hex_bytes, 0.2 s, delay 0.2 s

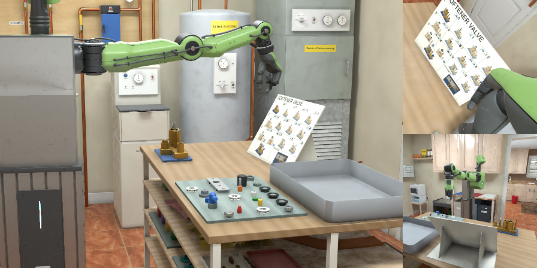R 238 242 2252, -26 94 -24, 73 35 59, 14, tips 15 26 124, 15 67 125, 6 44 74, -10 40 66. Base. Camera 1401, 0 18 98, 100 0 0

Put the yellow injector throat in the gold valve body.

5F47178AC7938537C1DA5800800800800800800800800800800800800800800800
